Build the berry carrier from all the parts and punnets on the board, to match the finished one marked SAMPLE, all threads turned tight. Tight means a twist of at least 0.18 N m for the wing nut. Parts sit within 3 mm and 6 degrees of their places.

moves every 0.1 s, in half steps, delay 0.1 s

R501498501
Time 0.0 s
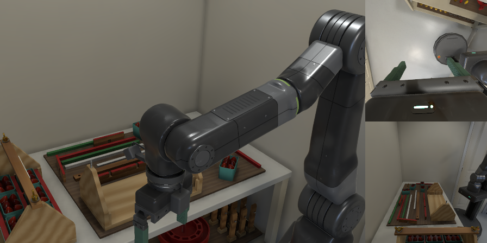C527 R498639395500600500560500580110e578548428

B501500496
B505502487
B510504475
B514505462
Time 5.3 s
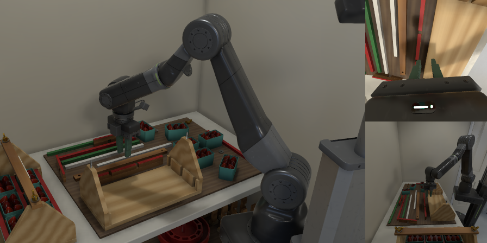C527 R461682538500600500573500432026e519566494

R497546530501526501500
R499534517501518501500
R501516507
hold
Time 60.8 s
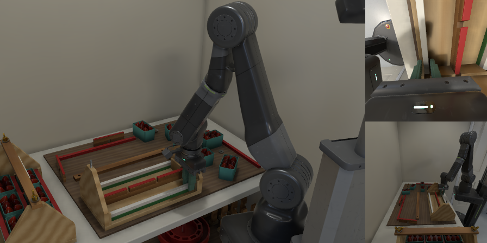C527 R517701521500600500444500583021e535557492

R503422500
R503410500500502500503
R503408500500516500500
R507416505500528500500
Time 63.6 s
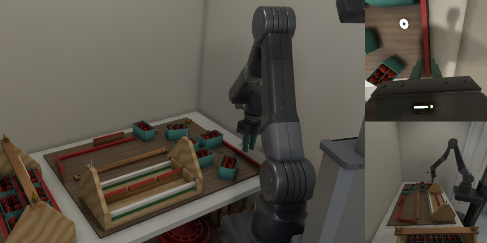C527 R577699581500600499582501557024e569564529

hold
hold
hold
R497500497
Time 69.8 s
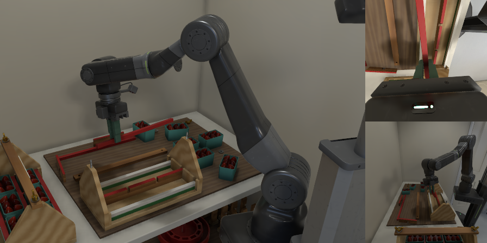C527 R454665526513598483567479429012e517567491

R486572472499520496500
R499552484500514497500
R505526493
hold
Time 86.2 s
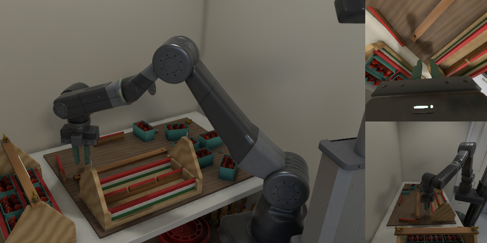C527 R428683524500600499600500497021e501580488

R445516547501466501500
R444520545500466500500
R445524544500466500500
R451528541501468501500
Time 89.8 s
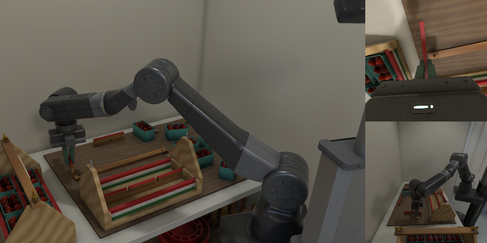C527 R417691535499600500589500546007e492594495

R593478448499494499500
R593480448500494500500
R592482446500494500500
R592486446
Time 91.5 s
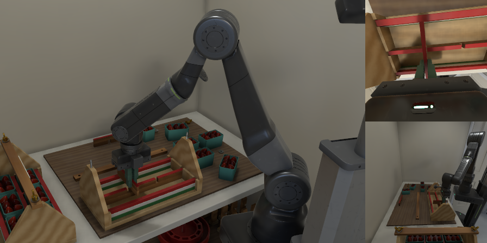C527 R471689505500600500583500556007e525559478

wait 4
R503516500
R503532500
R501536501501500501500
R503538500
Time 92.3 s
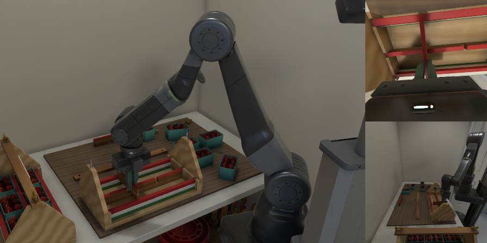C527 R471692505500600499583500556008e522561479

R501530499
hold
hold
R504514496
R504508496
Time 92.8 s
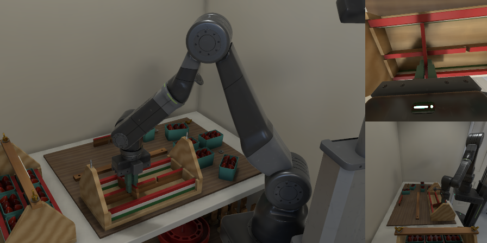C527 R471694505499600500583500556007e520562479

R506504495
R506504495
R506508495
R506512495
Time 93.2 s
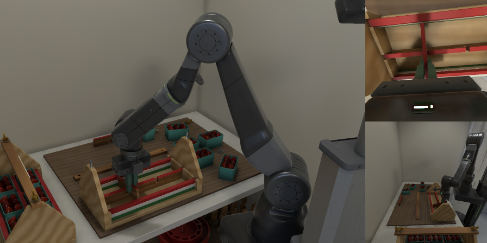C527 R471694505499600500583500556007e521562479

R506518495
R506522495
R506524495
hold
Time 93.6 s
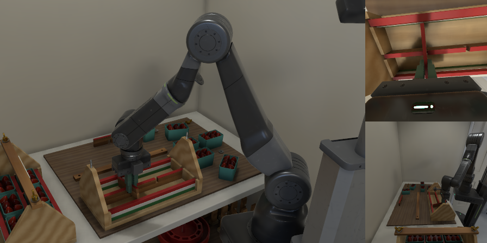C527 R471694505499600500583501556007e521562479

hold
R506508497
R504496499
R504488499507500505500
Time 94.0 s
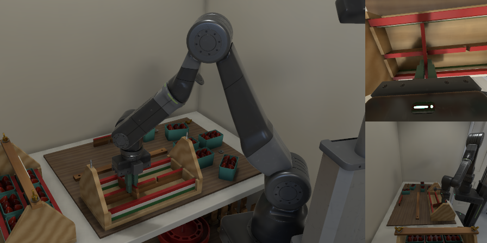C527 R471694505499600500583501556007e521562479

R503482500515500511500
R503480503523500514500
R500480506526500517500
R498484504522500515500
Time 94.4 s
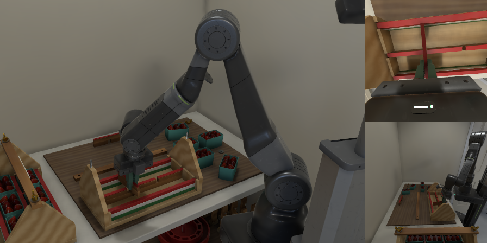C527 R471691505492599513583500556007e525559475

R500488503516500512500
R500494500
hold
hold
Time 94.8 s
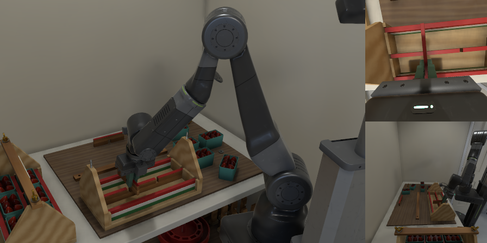C527 R471689506485596523583500556007e528557473

hold
hold
hold
R501500501
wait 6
R503504500501500501500
R503510500
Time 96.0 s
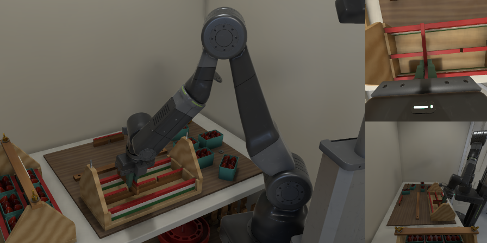C527 R470689506485596523583500556007e528557473

R503516500
R500520500
R501524499
R504524499
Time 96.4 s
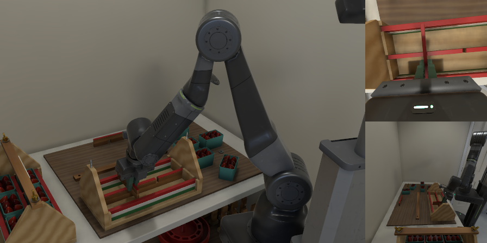C527 R470693506484596523583500556007e525559473

R503520500
R501514501
R503508500
hold
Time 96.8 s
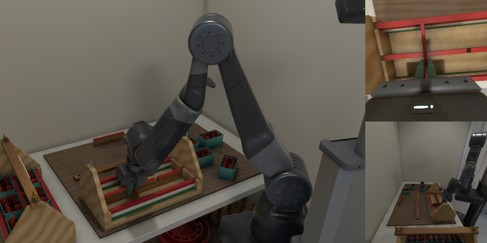C527 R471697506484596523583500556007e521561474

hold
R500498500
R500502500
R501514499
R503524500500500500511
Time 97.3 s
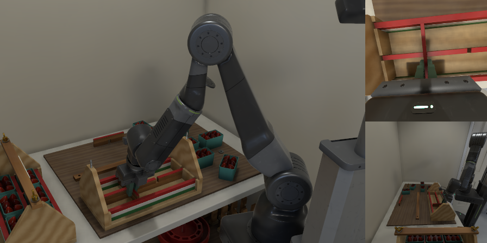C527 R471698506484596523583500556007e521562474

R501518501
hold
hold
hold
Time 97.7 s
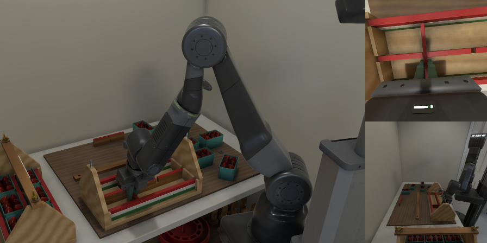C527 R471701506485596523583500556017e518564475

hold
hold
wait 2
R506476495
R509456492500498500500
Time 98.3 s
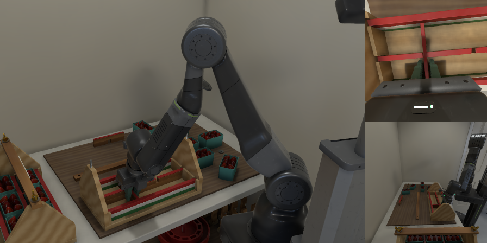C527 R471701506484596523583500556018e517564475

R507456502500494500500
R499468520500488497500
R489478545500480492500
R485486564501474489500
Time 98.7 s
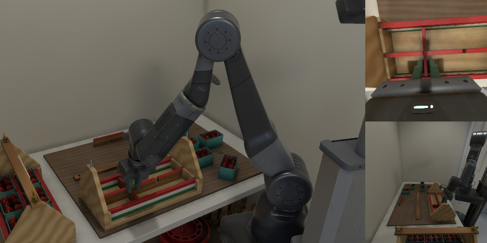C527 R471693507484596522580500560018e525559474

R482488576499470490500
R480490580499466490504
R479490581499466490500
R479492581500466492500
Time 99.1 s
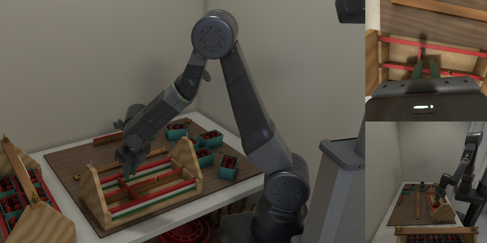C527 R467690523487597518564494577018e524561482

R480492580500466492500
R480494580500466492500
R480494580500466492500
R480494580499466490500
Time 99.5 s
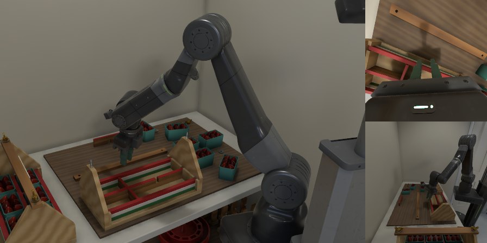C527 R462689540489598515542491590022e520565492

R480494580499466493500
R480496580499466493500
R479496578499466493500
R479496578497466494500
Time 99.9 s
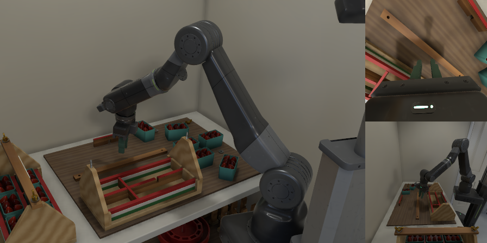C527 R457688558492599511516491598022e515572503

R480498580497466494500
R480498580497466494500
R479500578497466494500
R479500578499466496500
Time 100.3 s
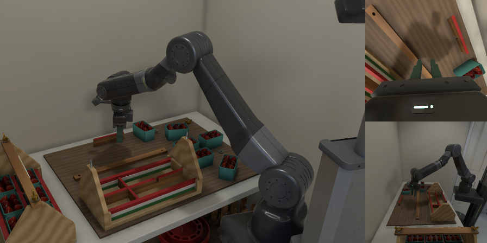C527 R452688576495600506489493599022e510583514

R480502580499466496500
R479504578496466496500
R481510577496466496500
R482514573497468497500
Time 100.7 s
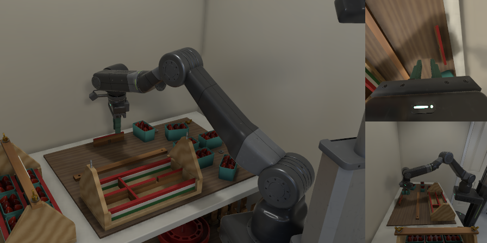C527 R447689594498600503463497593022e505599526

R488516552499474499500
R493518531499482499500
R498508513
R501502504
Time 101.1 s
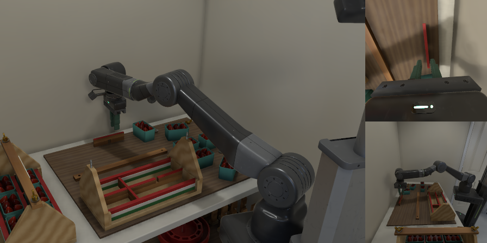C527 R444693606500600500445500584022e501619535

hold
hold
hold
hold
R502496496
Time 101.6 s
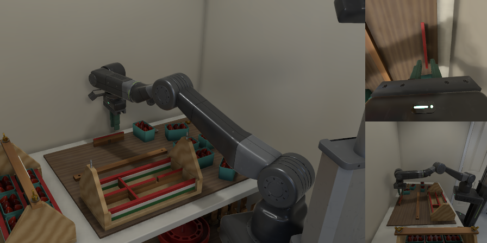C527 R443693607500600500445500583022e501620535

hold
R501496499
hold
hold
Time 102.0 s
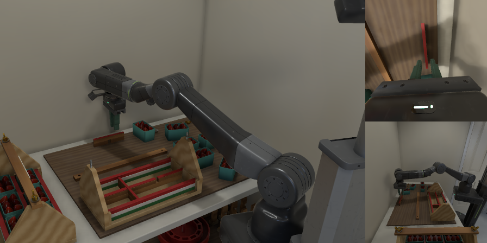C527 R443693607500600500445500583022e501620535

hold
R502518496499500501500
R500538497
R501540499
R503532497
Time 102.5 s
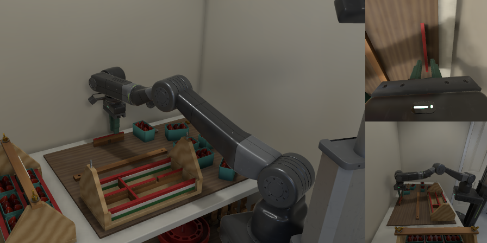C527 R443699607500600500445500583022e500622535

R503528497
R501526499
R501514499
hold
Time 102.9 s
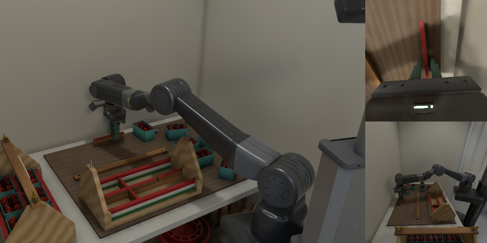C527 R443705607500600500445500583022e500625536

hold
R501498499500500500478
hold
hold
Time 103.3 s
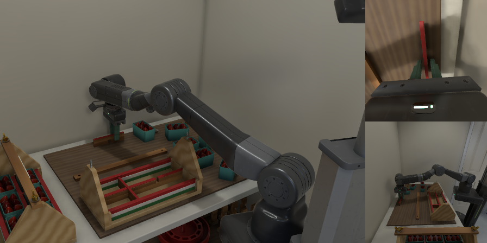C527 R443705607500600500445500583022e500625536

hold
hold
hold
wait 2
R504472499
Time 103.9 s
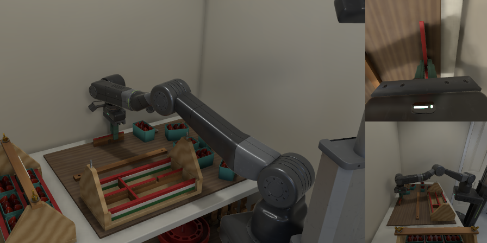C527 R443705607500600500445500583007e500625536

R504450496
R512450484501508501500
R519466467500518500500
R529470449500526500500
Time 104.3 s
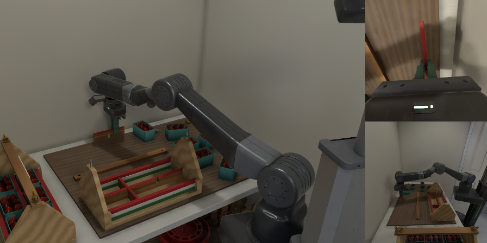C527 R444698605500600500447500585007e501618535

R539476435500534500500
R545476427500536500500
R545480427499536499500
R543482426499536499500
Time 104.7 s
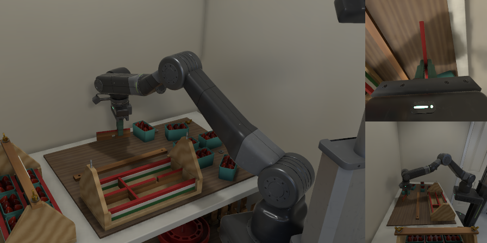C527 R451693592499600500469499595007e507597526

R543482426500538500500
R545482427500538500500
R545484427499536499500
R545486427497536500500
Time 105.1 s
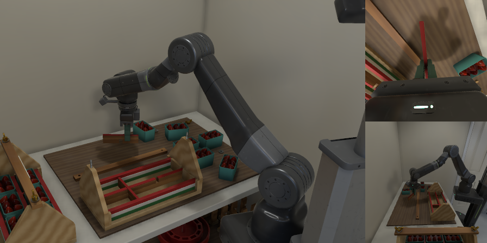C527 R461689576500600501497499600007e513582516

R543486426499536501500
R543486426500536500500
R543488426500536500500
R543488426500536500500
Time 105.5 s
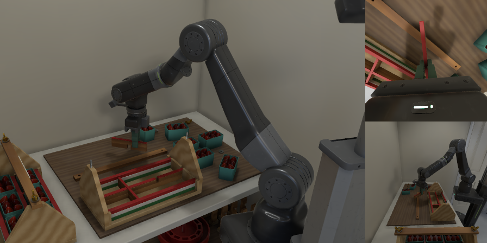C527 R470687560499600500525500597007e520570507

R545490427499538499500
R546492426499538499500
R543492426500536500500
R543494426500536500500
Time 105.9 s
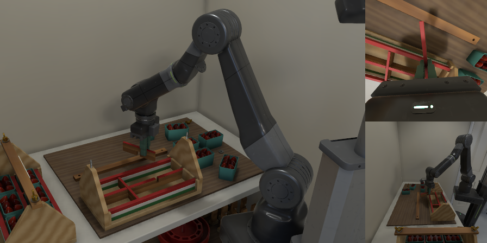C527 R480685544500600500552500585007e528562497

R545496427497536500500
R545502427499536501500
R540508431500534500500
R531516451500526500500
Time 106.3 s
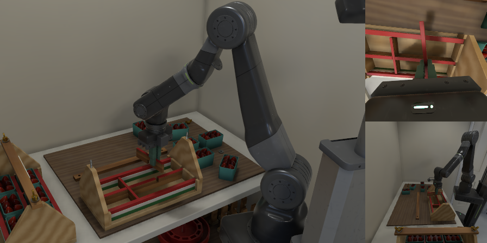C527 R489685527499600500574500568007e535556488

R518522473500518500500
R508516488
hold
R503498500499500501500
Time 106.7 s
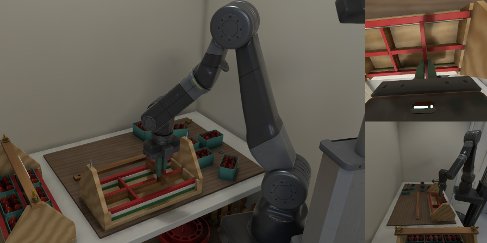C527 R493688520500600501582500557007e535555485

hold
hold
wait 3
R501500501
hold
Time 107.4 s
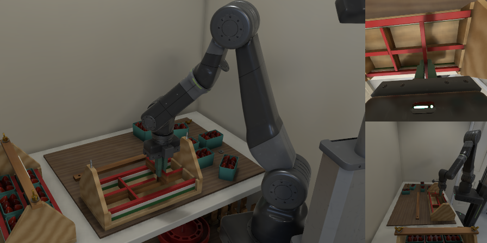C527 R493688520499600500582500557007e536555485

hold
hold
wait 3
R503504500
R501510501500502500500
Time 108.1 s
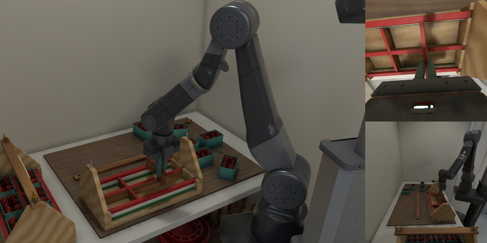C527 R493689520499600500582500557007e535555485

R501516501
R500518500500500500500
R503522497
R503524497
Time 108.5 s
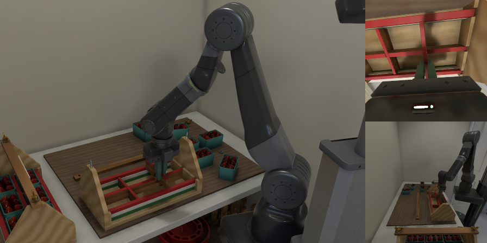C527 R493693520500600500583500556007e533557487

R503520500
R503514500
R503508500
hold
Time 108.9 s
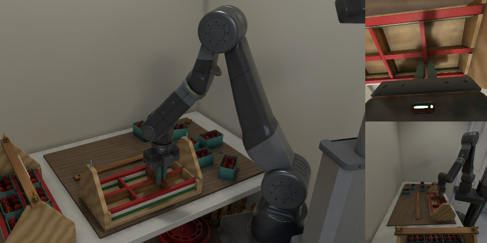C527 R493697520500600500583500556007e529559488

hold
R501498499
R501500499
R503512500
R503524500500500500511
R501518499
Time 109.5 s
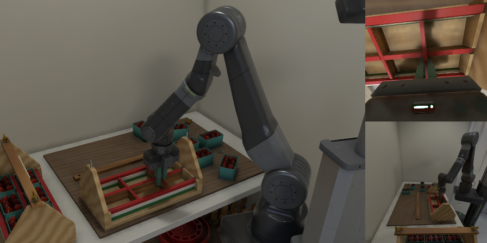C527 R493698520500600500583500556007e528560488

hold
R503500500
hold
hold
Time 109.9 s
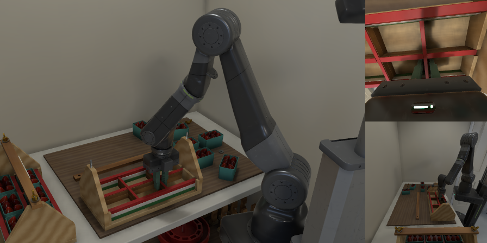C527 R493701520500600500583500556018e526561489

hold
R501476499
R503450500500502500500
R503436500500514500500
